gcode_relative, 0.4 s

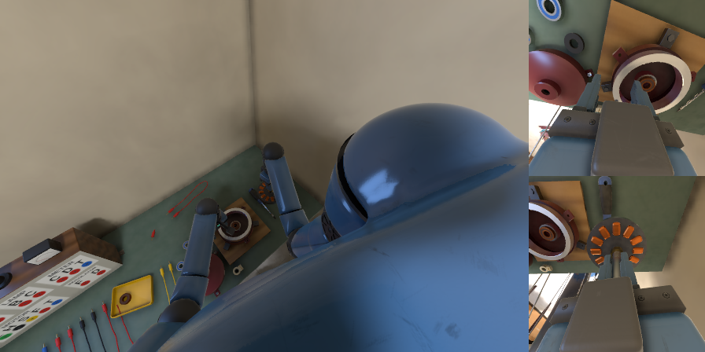R 431 -358 194, 0 0 -100, 19 -98 0, 16. L 440 -73 96, 0 1 -100, 14 -99 -1, 56. Base. Camera 88 -46 951, 44 -35 -83, -62 -78 0

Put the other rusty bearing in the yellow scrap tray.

T1 G91 G1 X0.0 Y0.0 Z0.0 A0.0 B0.0 C0.0 S8.3
T2 G91 G1 X-4.4 Y-67.3 Z3.4 A-0.4 B0.3 C-7.6 S56.1
